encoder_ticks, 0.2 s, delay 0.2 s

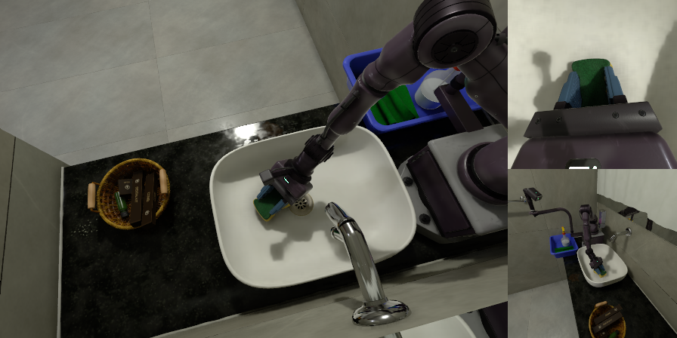R joints 32 54 9 114 120 35 9, 438 -85 860, 67 32 -68, 43 -90 0, 39. Camera 491 63 1497, -5 -35 -93, -97 24 -4
2414,2664,2148,3349,3416,2445,2151,39

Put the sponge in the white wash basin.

2413,2666,2148,3348,3418,2446,2149,79
